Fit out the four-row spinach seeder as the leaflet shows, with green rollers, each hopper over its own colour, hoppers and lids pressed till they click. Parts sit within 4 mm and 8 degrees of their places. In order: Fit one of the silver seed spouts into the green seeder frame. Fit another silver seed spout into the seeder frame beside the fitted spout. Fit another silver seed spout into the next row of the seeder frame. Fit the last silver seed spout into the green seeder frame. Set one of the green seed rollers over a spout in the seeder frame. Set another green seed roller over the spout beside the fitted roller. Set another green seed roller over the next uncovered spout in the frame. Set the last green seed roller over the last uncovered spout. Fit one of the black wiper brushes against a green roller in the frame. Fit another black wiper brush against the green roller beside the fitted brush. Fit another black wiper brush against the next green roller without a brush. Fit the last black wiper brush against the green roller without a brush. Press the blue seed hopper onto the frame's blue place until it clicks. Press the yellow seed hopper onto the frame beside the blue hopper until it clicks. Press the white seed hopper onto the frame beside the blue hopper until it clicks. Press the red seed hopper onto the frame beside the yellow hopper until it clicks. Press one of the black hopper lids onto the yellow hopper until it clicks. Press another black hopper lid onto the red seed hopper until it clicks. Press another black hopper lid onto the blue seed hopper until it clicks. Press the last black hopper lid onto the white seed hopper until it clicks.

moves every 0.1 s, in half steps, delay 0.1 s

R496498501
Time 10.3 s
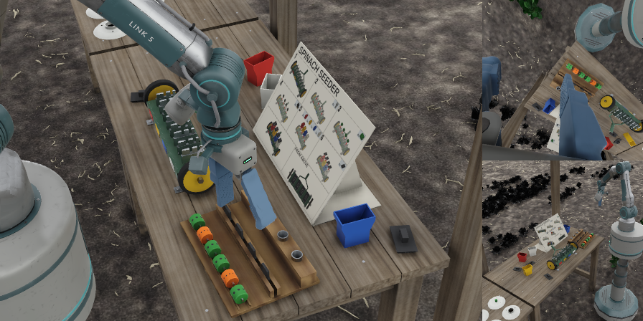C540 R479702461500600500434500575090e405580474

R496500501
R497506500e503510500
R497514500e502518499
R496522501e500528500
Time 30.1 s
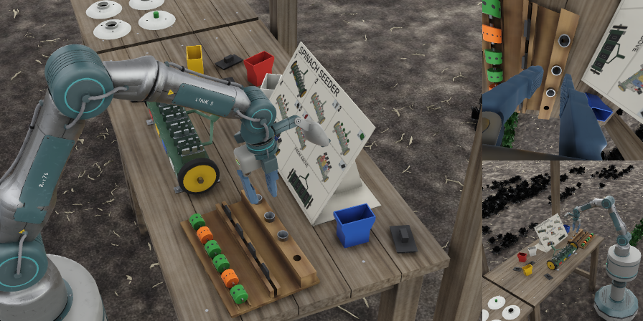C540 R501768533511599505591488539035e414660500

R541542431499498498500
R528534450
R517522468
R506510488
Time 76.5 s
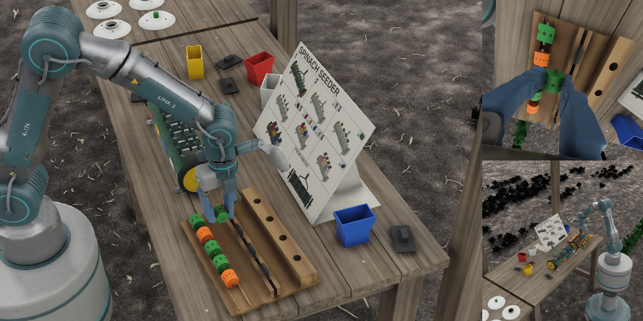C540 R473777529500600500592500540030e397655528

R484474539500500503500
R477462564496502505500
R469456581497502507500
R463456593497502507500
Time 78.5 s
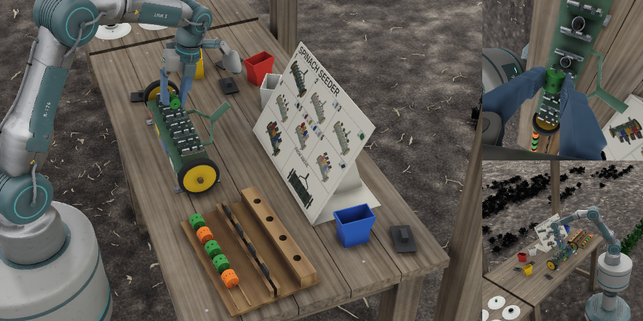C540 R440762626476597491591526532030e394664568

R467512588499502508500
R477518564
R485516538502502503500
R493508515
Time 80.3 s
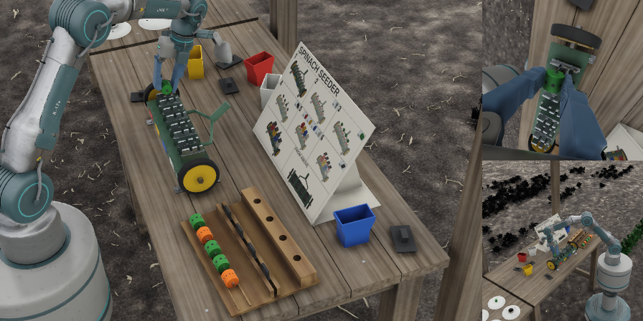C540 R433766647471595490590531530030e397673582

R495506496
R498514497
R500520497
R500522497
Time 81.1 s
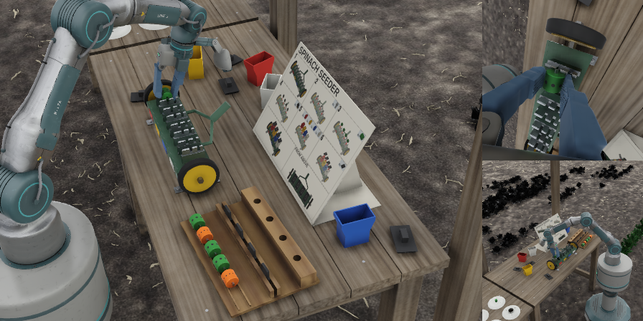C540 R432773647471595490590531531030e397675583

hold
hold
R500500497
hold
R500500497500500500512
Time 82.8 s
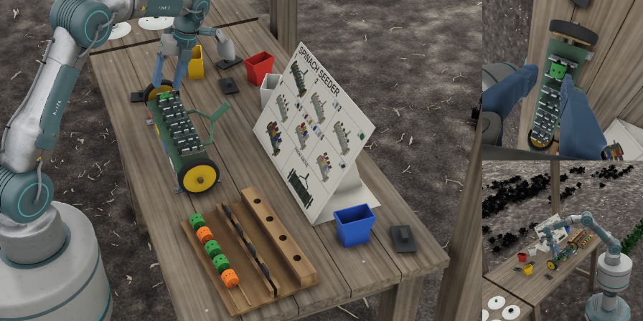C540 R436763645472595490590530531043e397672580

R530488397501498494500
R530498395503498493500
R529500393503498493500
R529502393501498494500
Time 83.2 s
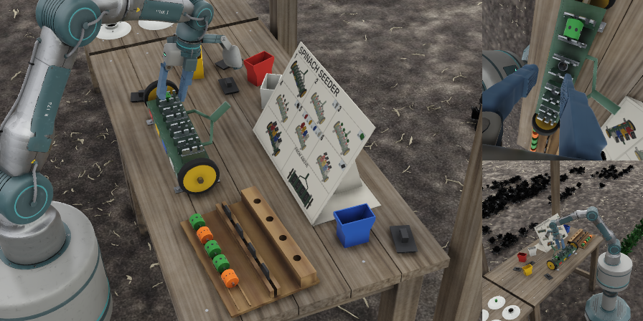C540 R441760624476597492591526532043e395663567

R529504393501498494500
R529504393501498494500
R527502394500498493500
R529504396500498493500
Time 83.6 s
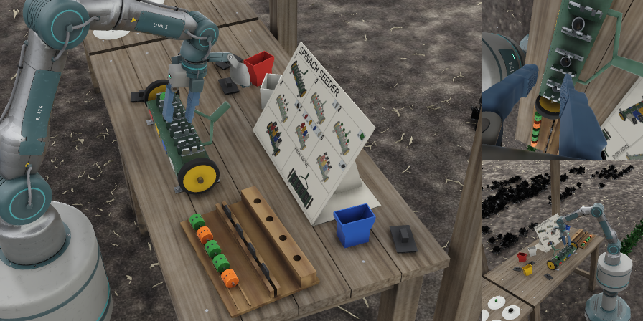C540 R448761601480598493592521534043e392657554

R529504396501498492500
R529504393503498493500
R529502393501498494500
R530504395500498493500
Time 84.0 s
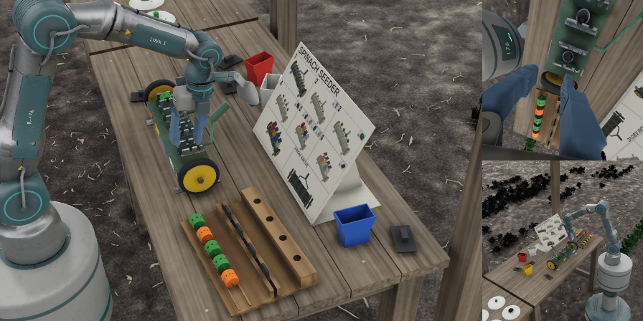C540 R454763579485599495592516536043e389653544

R529504396500498493500
R527504394500498493500
R529506396500498493500
R529510396501498494500
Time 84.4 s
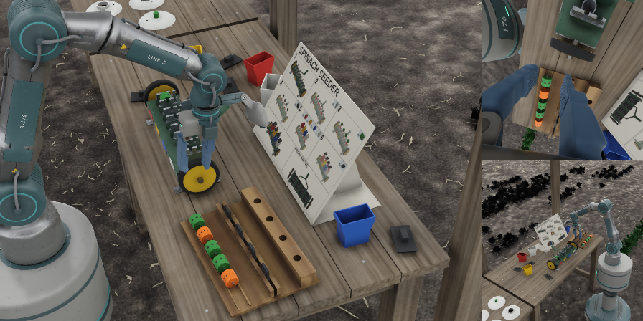C540 R460764556489599496592512537043e388652536

R530516397501498494500
R528526399501498492500
R528532401501498492500
R526538403500498493500
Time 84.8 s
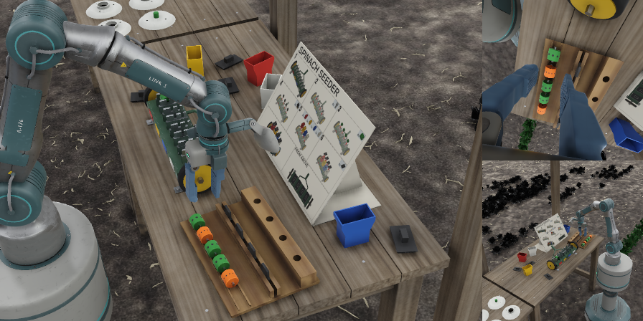C540 R466768534493600498592507539043e391652529

R525546408500498493500
R523550415501498494500
R521548426501498494500
R515538445
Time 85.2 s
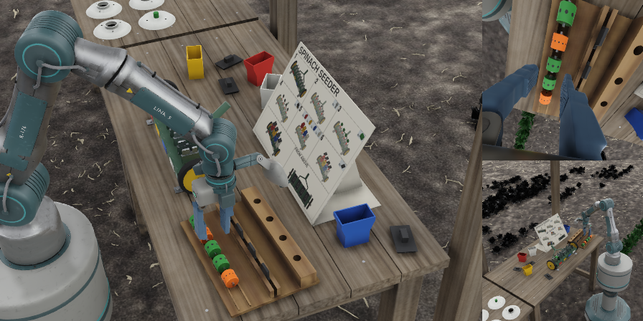C540 R471778514497600500592502540043e398655522

R508524467499500496500
R502510486
R498502497
hold
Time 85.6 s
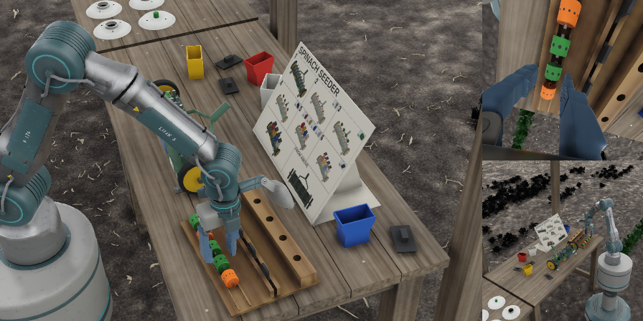C540 R474784506500600501591500540043e403658518

hold
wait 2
R497498502
hold
R497496502
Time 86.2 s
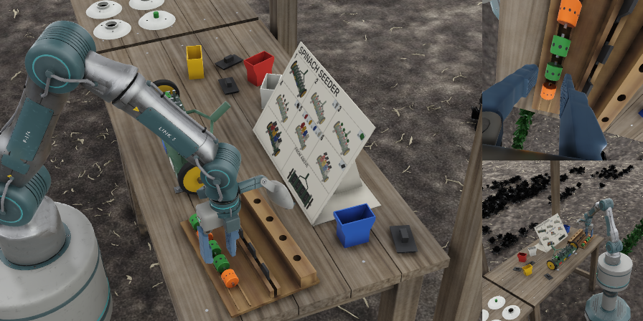C540 R474784506500600500591500540043e403658519

hold
hold
hold
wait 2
R496512501
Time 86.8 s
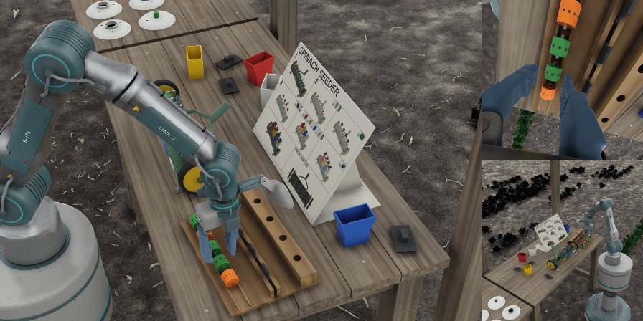C540 R474784506500600500591500540043e402658519

R493526500
R493536500
R497534500
R494526499
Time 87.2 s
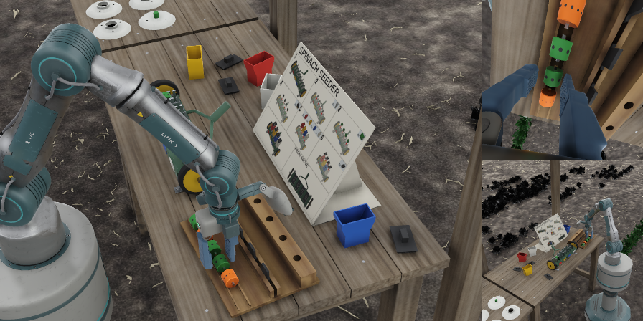C540 R473790506500600500591500540043e405659518

R494516499
R494506499
hold
hold
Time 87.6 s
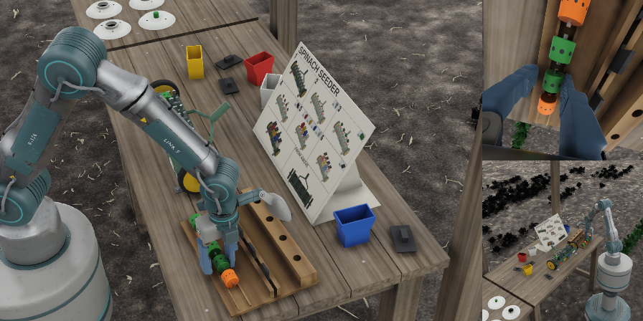C540 R473794506500600500591500541043e408661518

R497496500500500500485
hold
hold
hold
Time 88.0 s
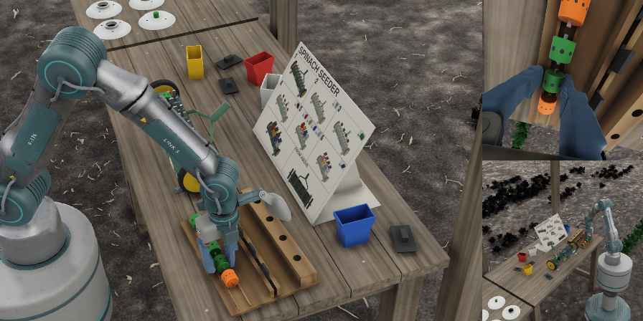C540 R473793506500600500591500541031e408661518

hold
hold
R498484501500500500495
R498466501
R497440500
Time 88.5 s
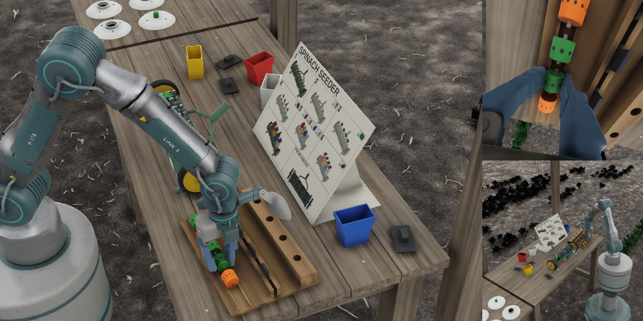C540 R473792506500600500591500540030e407660518

R495422506
R485424538500502503500
R477440571497502507500
R472450591496502508500
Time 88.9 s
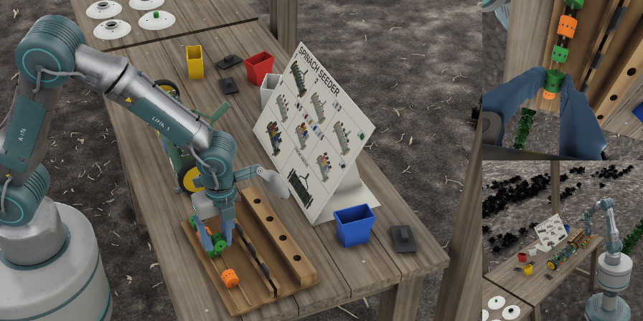C540 R471777511499600500592501540030e398656520

R471454597497502507500
R468460599500502507500
R468466599500502507500
R467474602499502508500
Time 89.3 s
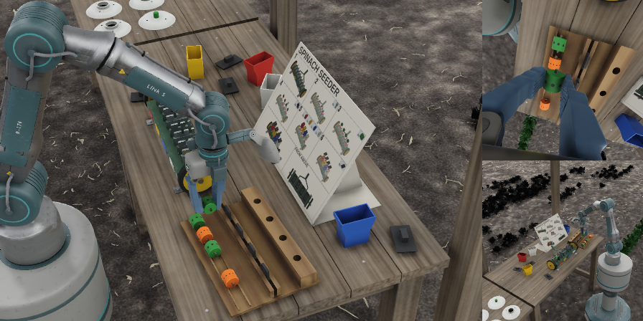C540 R465769532494600497592507538030e391652528

R467478605499502508500
R467484605499502508500
R467490605500502507500
R468494607500502507500
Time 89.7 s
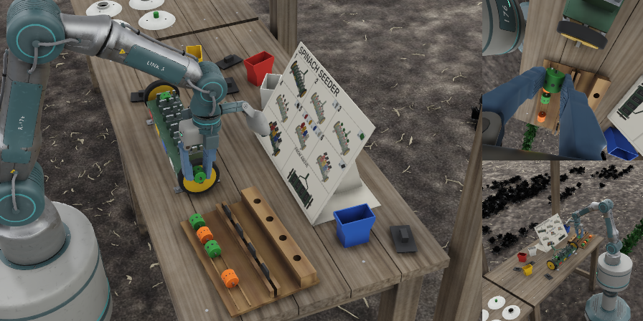C540 R459765554488599494592513537030e388652535

R466494608499502508500
R466496608499502508500
R467496605500504507500
R467496605500504507500
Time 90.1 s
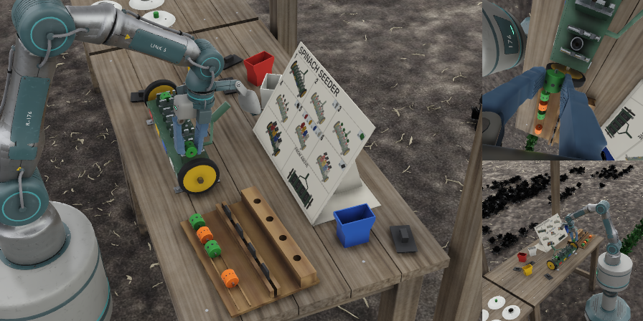C540 R453764576483598493592519535030e390653543

R467496605499502508500
R466496608499502508500
R468496607500502507500
R467496605500502507500
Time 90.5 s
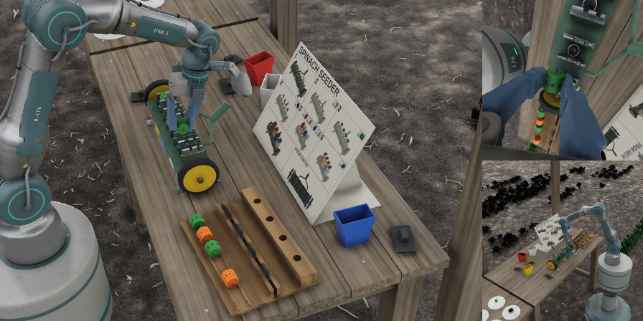C540 R446763599478597491591524533030e392657553

R469496604499502508500
R469502598499502508500
R474510587499502506500
R480514561501502504500
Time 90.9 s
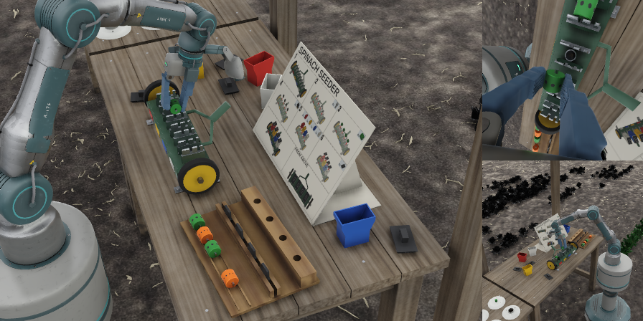C540 R440763621473596489590529531030e395663565

R487514537
R493508515501502502500
R498502504
hold
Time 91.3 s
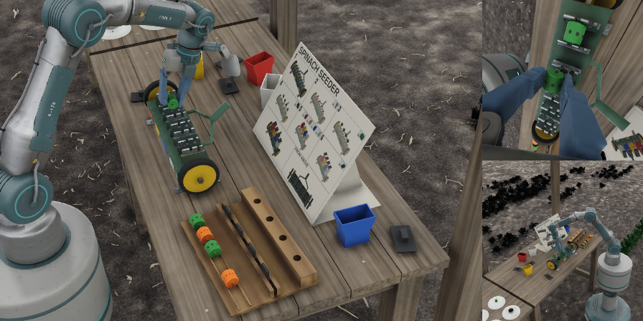C540 R438766628471595490590531530030e397666571

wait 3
R499498496
R501498494
hold
hold
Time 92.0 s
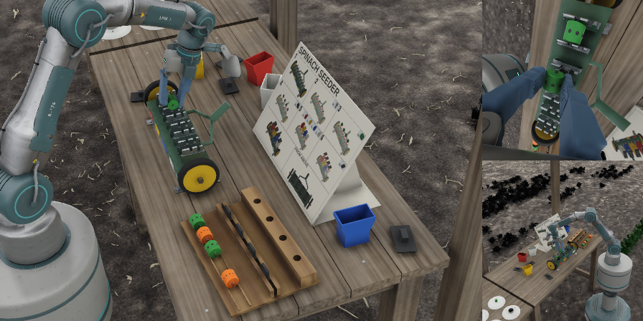C540 R438766628471595490590531530030e397666571

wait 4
R499506498
R497516500
R497524500
R498524497
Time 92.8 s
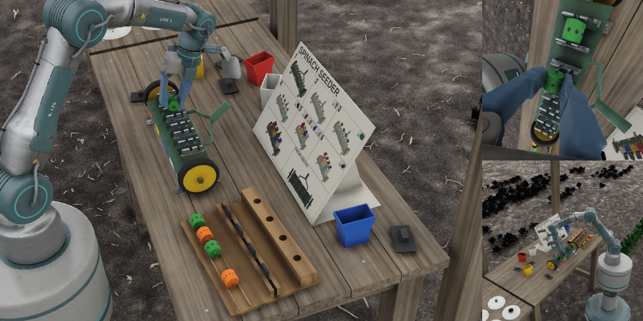C540 R438768628471595490590531530030e398667572

R499520496
R500516497
R499512498
R499510498
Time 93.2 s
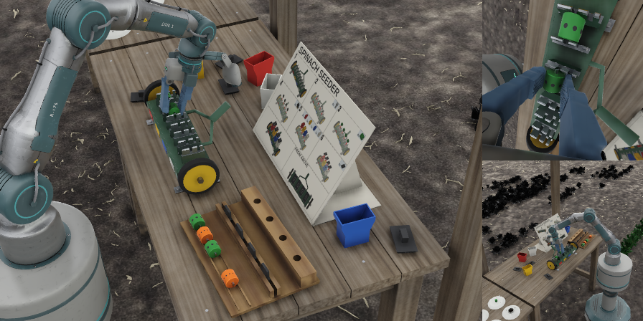C540 R438773628471595490590531530030e399668573

R499504498
hold
hold
R499498498500500500512
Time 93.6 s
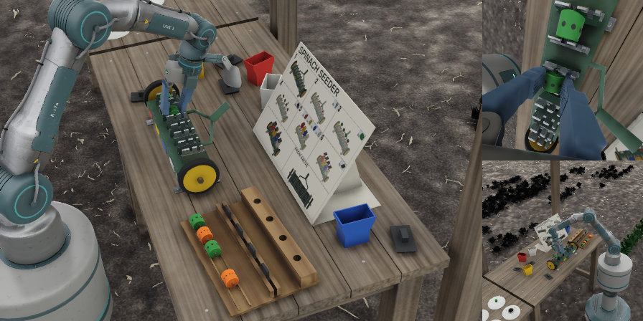C540 R438774628471595490590531530030e399669574

hold
hold
hold
hold
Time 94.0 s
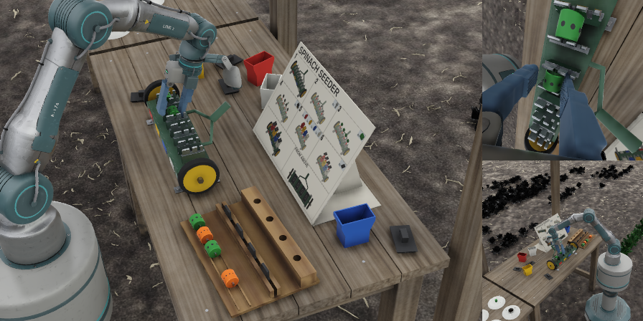C540 R438774628471595490590531530042e399669574

hold
R504486499
R511472502
R514452502
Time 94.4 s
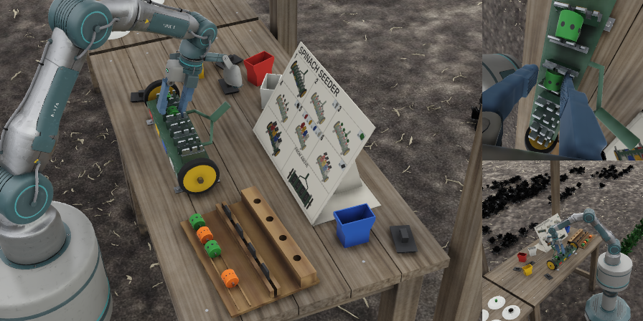C540 R439773628471595490590531530042e399669574

R512438496
R513442463502498496500
R518456428503498493500
R523474402503498493500
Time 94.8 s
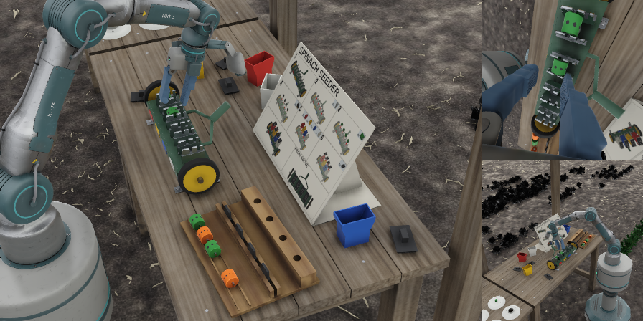C540 R442762624472596490590529531042e398666570

R527490394503498493500
R528502391501498492500
R527506390501498492500
R525506391501496492500
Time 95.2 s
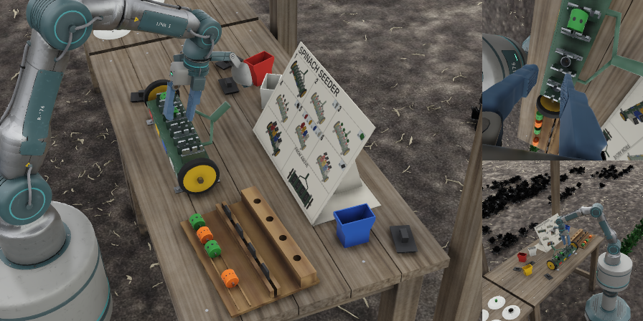C540 R448760601478597492591524533042e394658557

R527506390501496492500
R525506391501498492500
R525506391501498492500
R525506391501498492500
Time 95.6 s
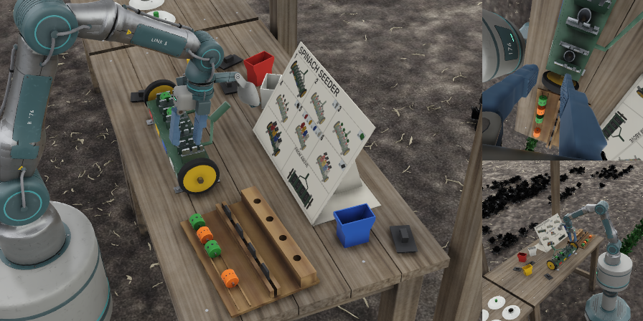C540 R453762578483598494592518535042e390654545

R528510391501498492500
R528514391501496492500
R526518393501496492500
R523526395501498492500
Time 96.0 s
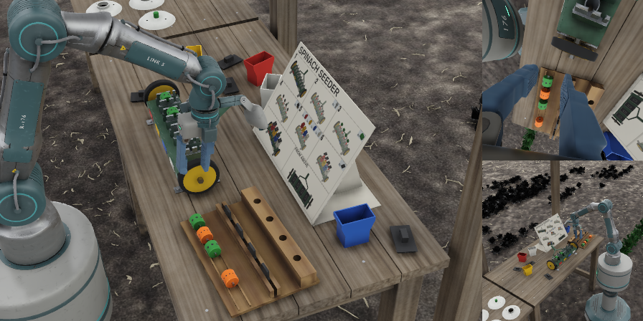C540 R459765555489599496592512537042e388652537

R524534396503498490500
R525542401503498490500
R523546405501498492500
R520550412501498492500
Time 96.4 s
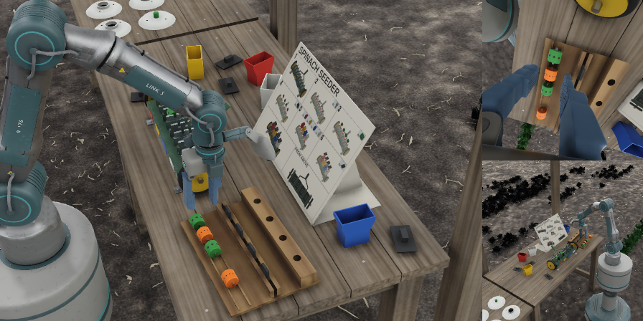C540 R464773533495600499592505539042e391652530

R518552423500498493500
R514540443500498493500
R509526464
R503512483
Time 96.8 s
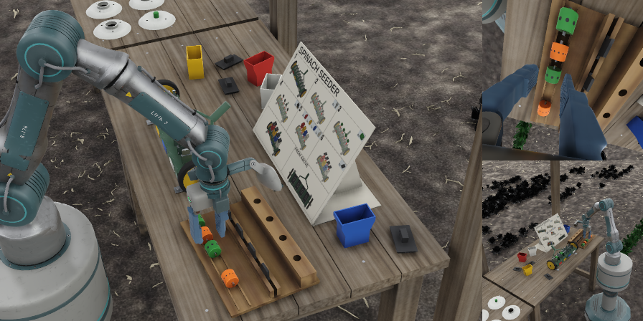C540 R468783519499600501592500540042e397655524

hold
hold
hold
hold
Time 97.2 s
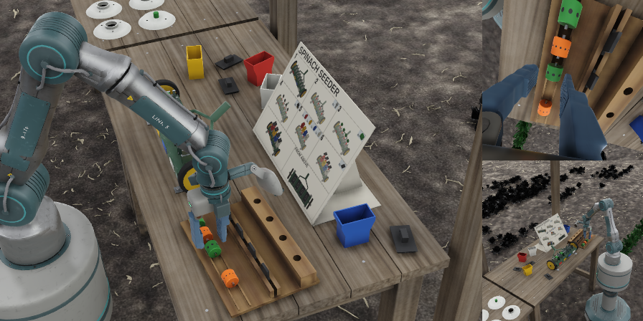C540 R468784517500600500591500540042e399656523

hold
hold
R497496502
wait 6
R496512501
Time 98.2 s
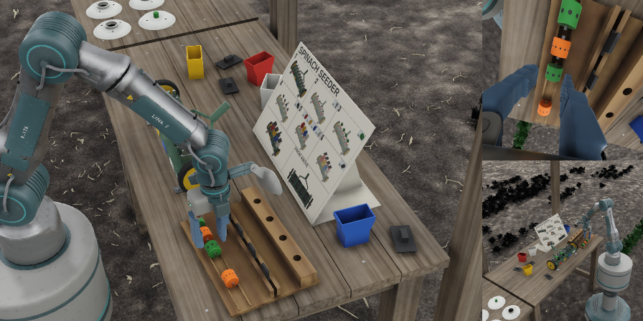C540 R468784518500600500591500540042e399656523

R496526501
R496536501
R497536500
R494528499
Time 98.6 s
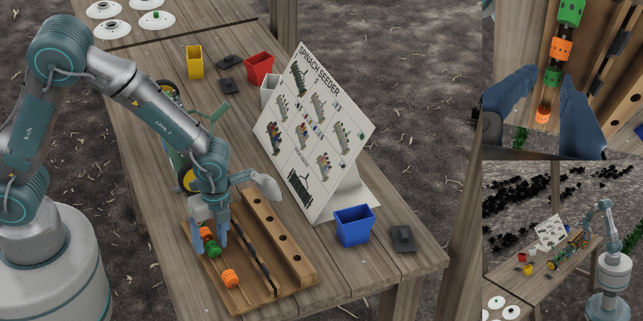C540 R468790518499600500591501540042e402657523

R494516499
R494504499
hold
hold
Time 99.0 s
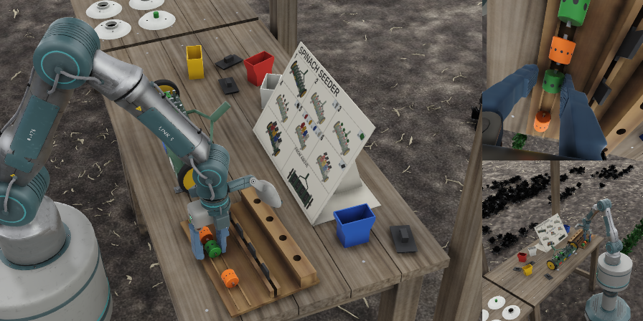C540 R467794517500600500591500540042e404659523

hold
R497498500500500500485
hold
hold
hold
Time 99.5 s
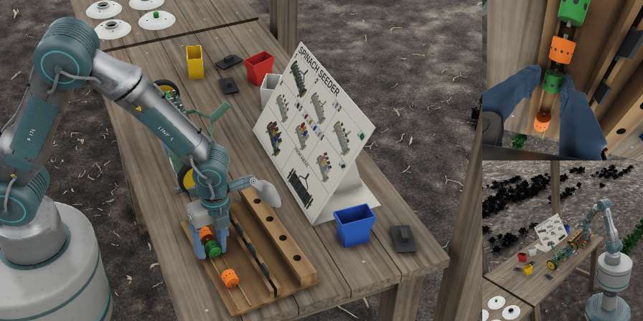C540 R467794517500600500591500540031e404659523

hold
R498498501499500498495
hold
hold
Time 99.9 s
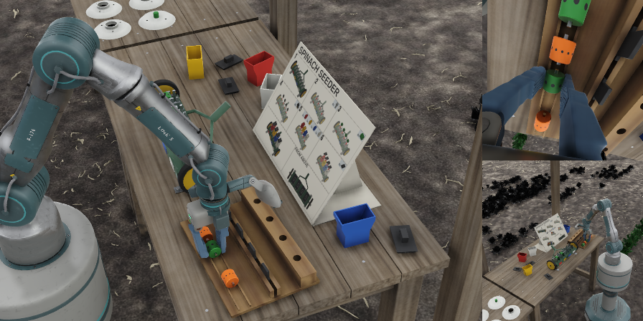C540 R467794517500600500591500540030e404659523

R498484501
R498466501
R496440501
R495422506
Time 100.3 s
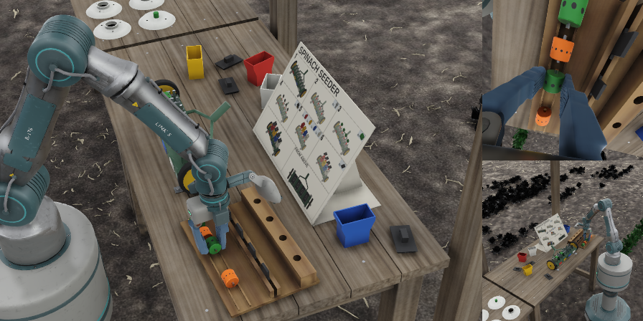C540 R467789518500600500591500540030e402657523

R488424538500502503500
R478438572499502508500
R474450595495502511500
R473454600495502511500
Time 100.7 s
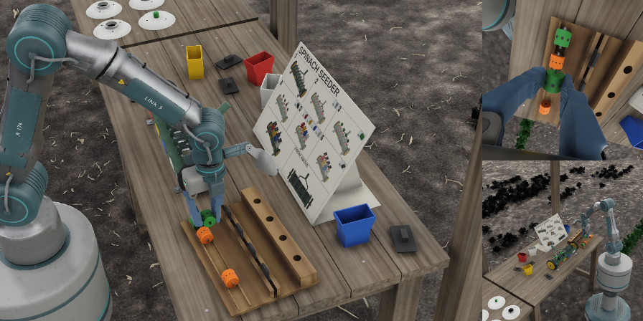C540 R465775528497600498592504539030e392653527

R470460603498504511500
R469464604500504510500
R470470605498502511500
R469478608498502511500
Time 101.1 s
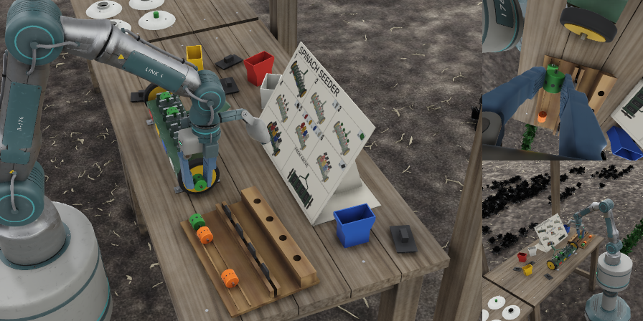C540 R459767550490599495592511537030e388652534

R470486610498504511500
R469488611497504510500
R469492611497504510500
R469494611500502510500
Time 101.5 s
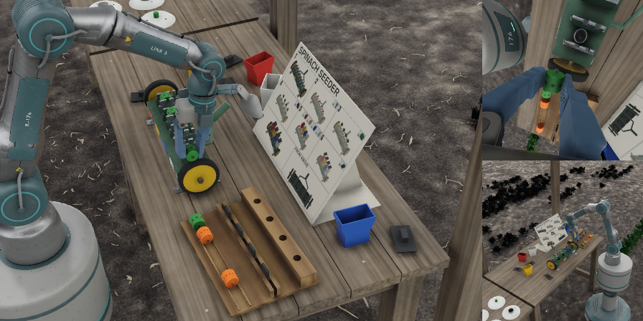C540 R454764573482598492592519534030e390653542

R469494608500502510500
R469494608498504511500
R471500604498504511500
R474508595499502508500
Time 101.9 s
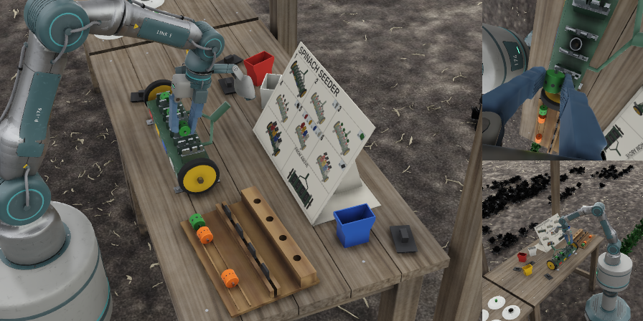C540 R448763596475596490591527532030e394657552

R480514568500502507500
R486516539501502504500
R494510516
hold
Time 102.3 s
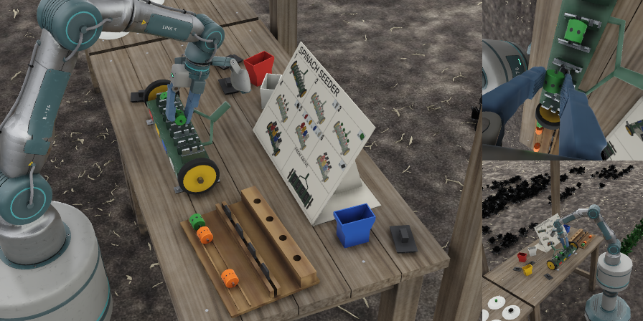C540 R444766609471595490590531530030e397662561

hold
hold
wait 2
R500500497
hold
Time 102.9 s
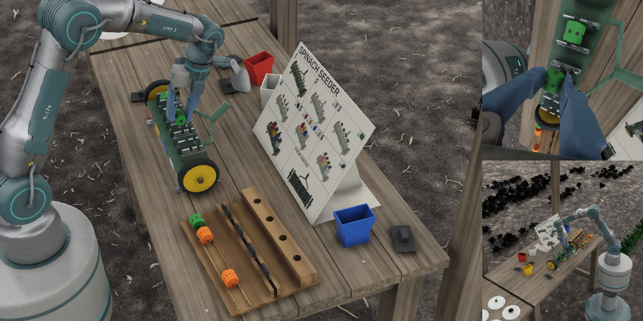C540 R445766609471595490590531531030e397662562

hold
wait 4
R496506498
R496516498
R496522498
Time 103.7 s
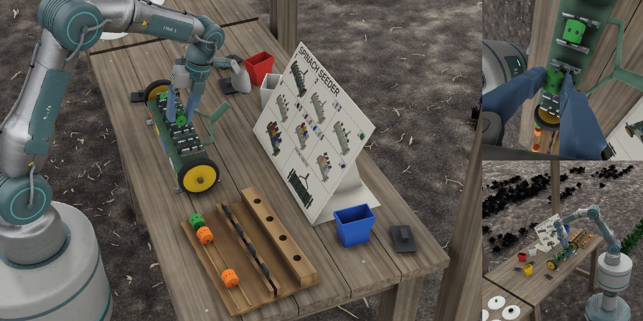C540 R445766609471595490590531531030e398662562

R499524498
R499522498
R499516498
R499512498
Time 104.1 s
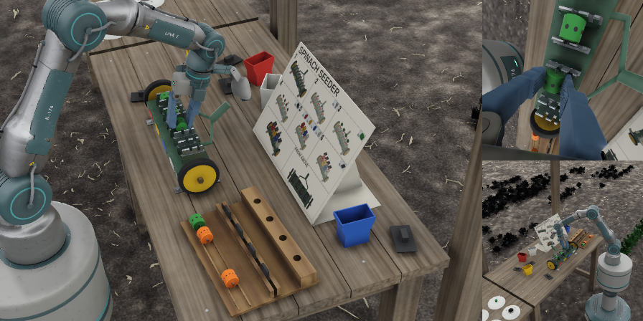C540 R445772609471595490590531531030e399664563

R499510498
hold
hold
hold
